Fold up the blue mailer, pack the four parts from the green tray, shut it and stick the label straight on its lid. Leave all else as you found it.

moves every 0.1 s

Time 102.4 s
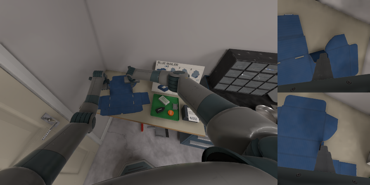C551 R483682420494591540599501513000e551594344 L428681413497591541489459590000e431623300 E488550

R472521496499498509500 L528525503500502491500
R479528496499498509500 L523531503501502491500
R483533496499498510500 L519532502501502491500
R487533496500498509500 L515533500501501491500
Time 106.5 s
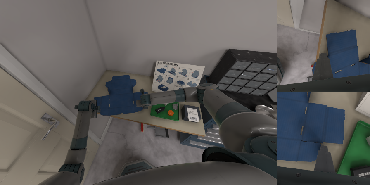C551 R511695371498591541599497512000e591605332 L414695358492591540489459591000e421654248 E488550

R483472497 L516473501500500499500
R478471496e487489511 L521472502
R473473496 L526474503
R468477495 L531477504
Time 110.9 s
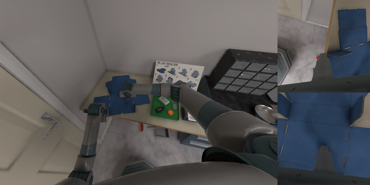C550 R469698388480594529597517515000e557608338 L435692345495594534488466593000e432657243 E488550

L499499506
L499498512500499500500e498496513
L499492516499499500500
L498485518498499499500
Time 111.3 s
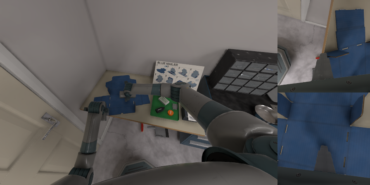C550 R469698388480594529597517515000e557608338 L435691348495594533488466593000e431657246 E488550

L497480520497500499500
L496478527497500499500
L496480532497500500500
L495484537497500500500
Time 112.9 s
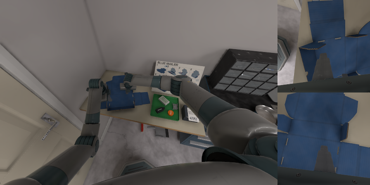C551 R472686400483593532598513515000e556599342 L440678373508597524486477596000e434643277 E488550

R501491572509502493500 L544517527500502481500
R500494570509502493500 L538524524500502483500
R506497562508502494500 L528535516501501487500
R514500554508501495500 L518545510501501492500
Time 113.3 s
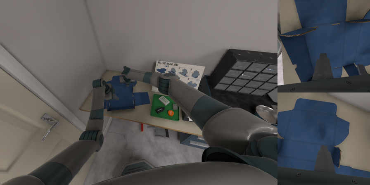C551 R473684425491591541599504514000e540596341 L454686381528593523484481597000e440640282 E488550

R525505539506501496500 L509545503
R533510523 L504537500
R531511510 L501526499
R522507502502500499500 L501519499
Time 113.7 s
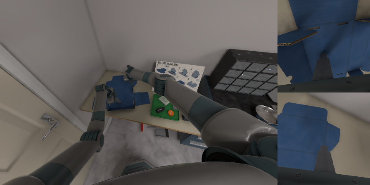C551 R481687433494589544599500513000e534596340 L455698382530592523484481597000e441640281 E488550

L500513499
L500512499
hold
hold
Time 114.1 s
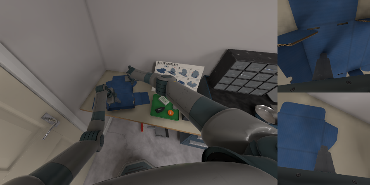C550 R483688434494589545599500514000e536597341 L455698384530592524484480597000e441640283 E488550

hold
hold
R500500500
hold
R500500499
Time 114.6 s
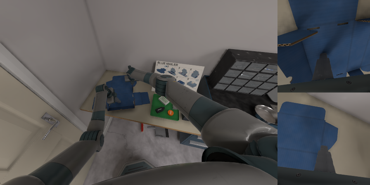C550 R483688434494589545599500514000e535597341 L455698384530592524484480597000e441640283 E488550

R502502495500501500500e505499502
R503503490499502500500
R504497484498502500500 L500512499500500500500
R504489480497501500500
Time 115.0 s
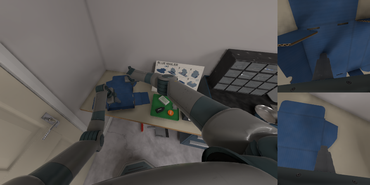C550 R483688432495589545599500512000e538597342 L455698384530592524484480597000e441640283 E488550

R504483474495500500500
R504481468494500499500
R505482462492500499500
R505485457492500499500e531491506
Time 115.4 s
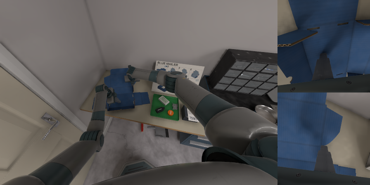C551 R484681425495591542599500512000e550594345 L455698384531592524484480597000e440640283 E488550

R506492454491500499500
R506500452491500499500
R506508453491500499500
R506515457491500499500
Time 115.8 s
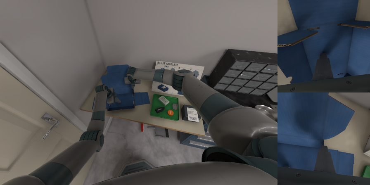C550 R486679411496594535599500512000e559593346 L455698384531592524484480597000e440640283 E488550

R504518469
R502518482
R501513492
hold
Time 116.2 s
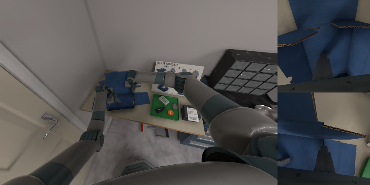C550 R487683404496595530599500512000e561596345 L455698384531592524484480597000e440640283 E488550

hold
L500508499e496501500
L500491499
L498471498499500502527
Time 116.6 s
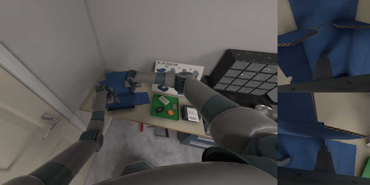C551 R487682403496595530599500512000e561595344 L455697384530592524484480597003e440640283 E488550

L490456487500499507500
L482450474501499514540
L473458459501498521500
L467467453501498524513
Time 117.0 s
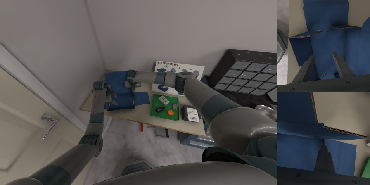C551 R487682403496595530599500512000e562595344 L449683375516595525486477596070e439643278 E488550

L458479456500498522500
L451489465500498517500e474511478
L455497485
L464501505499499506500
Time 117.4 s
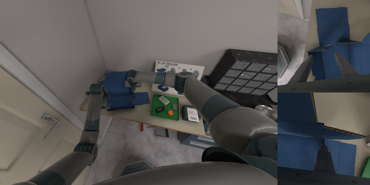C551 R487682403496595530599500512000e562595344 L436679366498597526488474596070e433647270 E488550

L478501521495500502500
L487500530490500500500
L492501535487500499500
L494506537485500498500
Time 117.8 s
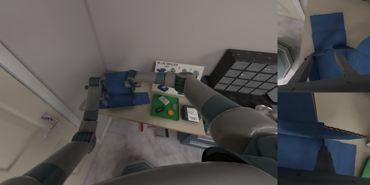C550 R487683403496595530599500512000e561595344 L431679375498599516488484598070e430641282 E488550

L495512536485500498500
L496516532485500498500
L498518522
L499517511
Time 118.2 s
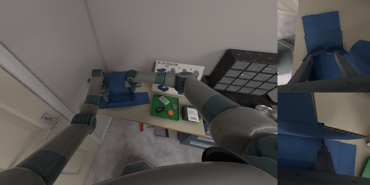C551 R487682403496595530599500512000e562595344 L430683385500600500488500599070e431625299 E488550

L500514503499500500500
hold
R500509498
hold
hold
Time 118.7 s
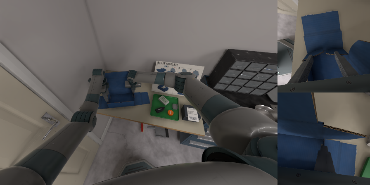C550 R487683404496595530599500512000e561596345 L430683386500600499488501599070e431623302 E488550

R508490497e510492503
R519475496498500499500e523484505
R537473496e540481504
R551481495498500499500e550485499 L500511501501500500506
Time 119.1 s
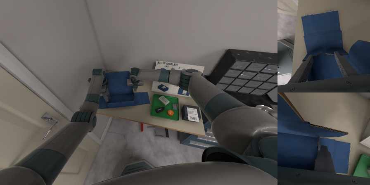C550 R494677402497596529599500512000e567592345 L430683386500600499488501599070e431623302 E488550

R563497493e555492494 L500509501
R567504493498500498500 L501508502501500500508
R567509493 L504509501
R565513493498500498500 L508509501500501499504
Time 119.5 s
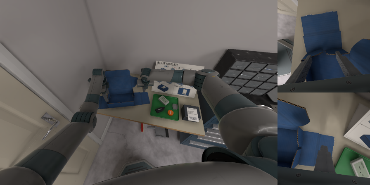C550 R514678400498596528599498512000e585590343 L430682386499600501488499599081e431623301 E488550

R556524493 L511509501
R545536495498500499500 L511510500499501499500
R529546496e509518489 L509510500
R516551498e496521492
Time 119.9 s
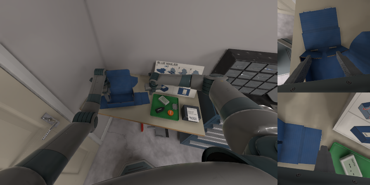C551 R528689398499597526599498512000e595593338 L433682387499600501489499599082e432623301 E488550

R505543499
R500531499
R499517500
R499508499
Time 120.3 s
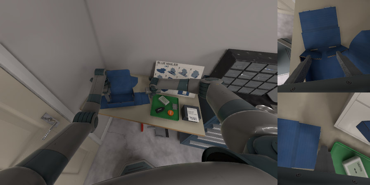C551 R529699398499597526599498512000e593598336 L433682387500600501489499599082e433623301 E488550

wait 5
R498501500
hold
hold
hold
R495501501
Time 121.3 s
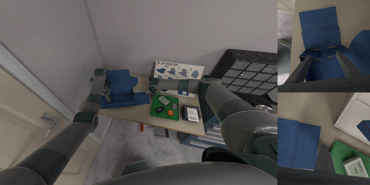C551 R529699398499597526599497512000e593599336 L433682387500600501489499599082e433623301 E488550

R493501500
R490500500
R490500500
R492498500
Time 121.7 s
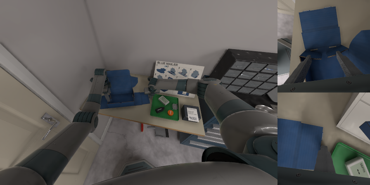C551 R527699398499597526599498512000e591599336 L433682387500600501489499599082e433623301 E488550

R495495500
R496491500
R495485500
R491478499
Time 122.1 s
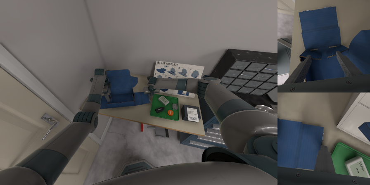C551 R526696398500597526599497512000e591598337 L433682387499600501489499599082e433623301 E488550

R485471498
R476467497
R467466496e487486511
R459471495e479489512
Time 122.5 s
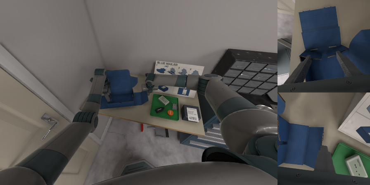C551 R521686397500597526599496511000e590594339 L433682387499600501489499599082e432623301 E488550

R453478495e472493512
R450489494
R452498494
R465500496
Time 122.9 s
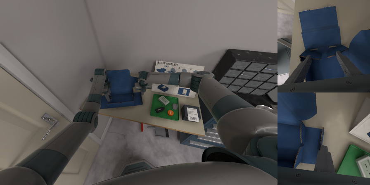C551 R507682396500597526599497512000e581593342 L434682387500600501489499599082e433623301 E488550

R482497498
R515488502
R544482505
R563494508e551488490
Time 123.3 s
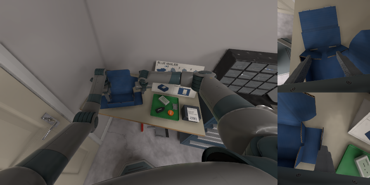C551 R512679396500597526599497512000e583592342 L434682387500600501489499599082e434623301 E488550

R566516508
R548546505
R527565502
R509555500
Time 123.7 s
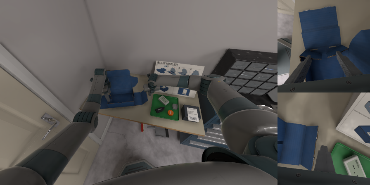C551 R525689398499597526599498512000e593594338 L433682387500600501489499599082e433623301 E488550

R501533500
R499513500
hold
hold
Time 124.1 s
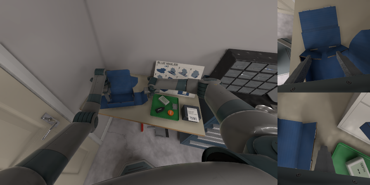C551 R526698398499597526599498512000e591599336 L434682387500600501489499599082e433623301 E488550

hold
R482499498500500501500e488500504
R466497495500500503500e480502506
R454493494499500506500e478502506
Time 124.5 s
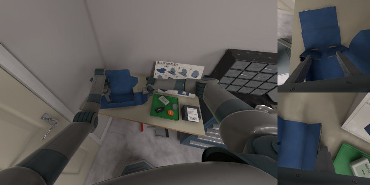C551 R521697398498596526599499512000e589599337 L433682387500600501489499599082e433623301 E488550

R453487493499500509500e485502504
R456475489500500511500e499497501
R462461486503500513510e512493500
R465454486505500514508
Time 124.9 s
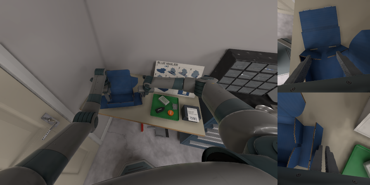C551 R509689395487595527599511511009e587598338 L434682387500600501489499599082e433623301 E488550

R464457487506501516520
R462471489506501518500
R462484491506502519540 L498509497499499500495
R462496492506502519525
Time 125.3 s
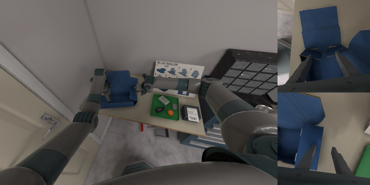C551 R499680392472590533596526511051e593599336 L433682387500600501489499599077e433623301 E488550

R462502493505502517509 L498510497499499500495
R468507494504501509500 L498510498
R473511495502500499495e476511502 L499510499
R478513496502499489500e463504510 L499510499
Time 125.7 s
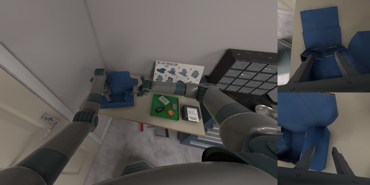C551 R488681391463584539593536511055e591605333 L433683387499600500489500599072e433623302 E488550

R482515497502500483491e454499515
R487518501502500479500e450499514
R494522505502500478494e448500512
R500527508502500478500e449502509
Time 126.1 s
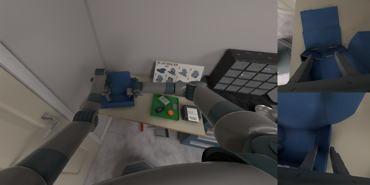C550 R484687391480589540598516512040e577605338 L434683387499600500489500599072e433622302 E488550

R503528508502500479493
R506519506502500485500
R508508505501500491475
R509502503
